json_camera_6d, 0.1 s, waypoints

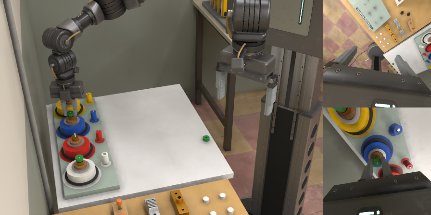R -333 16 1716, 3 84 54, 100 -1 -3, 24. L 187 -15 1067, 3 84 55, -80 -31 51, 110. Base. Camera 1041, -3 -84 -54
{"right": {"position": [-0.333, 0.016, 1.716], "rotation": [0.020, -0.542, 0.840, 0.999, -0.011, -0.031], "gripper": 0.024}, "left": {"position": [0.187, -0.015, 1.067], "rotation": [-0.596, 0.451, -0.664, -0.802, -0.308, 0.511], "gripper": 0.110}, "base": [0.000, 0.000, 0.000]}

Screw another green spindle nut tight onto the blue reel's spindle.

{"right": {"position": [-0.333, 0.016, 1.716], "rotation": [0.014, -0.542, 0.840, 1.000, -0.016, -0.027], "gripper": 0.035}, "left": {"position": [0.188, -0.016, 1.067], "rotation": [-0.596, 0.450, -0.665, -0.802, -0.308, 0.511], "gripper": 0.110}, "base": [0.000, 0.000, 0.000]}
